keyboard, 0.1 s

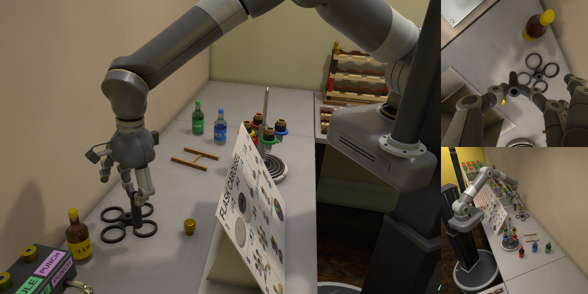R -188 495 680, -4 100 2, -64 -4 77, 17, tips 0 -22 175, 30 104 171, 0 18 177, -30 106 172. Base. Camera 660, 2 47 88, 100 -3 0

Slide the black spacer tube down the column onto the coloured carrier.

> d12 r15 w20 q3 x15 index 0 -2 1
